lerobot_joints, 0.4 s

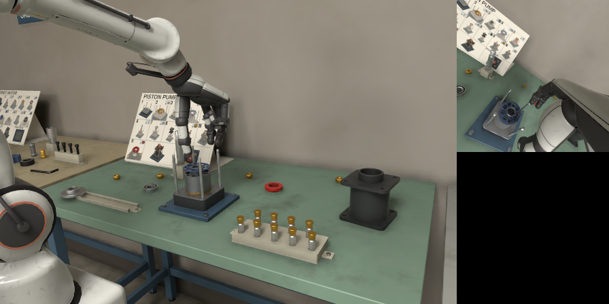R joints 10 -16 124 -6 39 -17, 536 -58 195, 1 -1 -100, 99 -11 1, 86, tips 21 13 177, 34 120 178, 9 120 178, -14 57 94, -30 55 85. Torso joints 406. Base. Camera -209 -585 432, 82 49 -28, 50 -86 -5
{"j1.pos": 10.5, "j2.pos": -15.9, "j3.pos": 124.2, "j4.pos": -6.2, "j5.pos": 39.3, "j6.pos": -17.2, "grip.pos": 63, "thumb_x.pos": 21.2, "thumb_y.pos": 12.9, "thumb_z.pos": 176.8, "index_x.pos": 34.1, "index_y.pos": 119.5, "index_z.pos": 178.2, "middle_x.pos": 9.0, "middle_y.pos": 119.9, "middle_z.pos": 177.8, "ring_x.pos": -14.3, "ring_y.pos": 57.2, "ring_z.pos": 93.9, "little_x.pos": -30.3, "little_y.pos": 55.3, "little_z.pos": 84.5, "t1.pos": 405.9, "forward.pos": 0.0, "left.pos": 0.0, "turn_left.pos": 0.0}

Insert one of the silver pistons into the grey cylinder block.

{"j1.pos": 26.0, "j2.pos": -15.7, "j3.pos": 125.8, "j4.pos": 16.7, "j5.pos": 47.1, "j6.pos": -62.0, "grip.pos": 63, "thumb_x.pos": 21.3, "thumb_y.pos": 12.9, "thumb_z.pos": 176.8, "index_x.pos": 34.1, "index_y.pos": 119.7, "index_z.pos": 178.2, "middle_x.pos": 8.9, "middle_y.pos": 119.5, "middle_z.pos": 178.5, "ring_x.pos": -14.4, "ring_y.pos": 56.6, "ring_z.pos": 93.5, "little_x.pos": -29.9, "little_y.pos": 55.3, "little_z.pos": 84.1, "t1.pos": 405.9, "forward.pos": 0.1, "left.pos": -0.1, "turn_left.pos": 0.0}
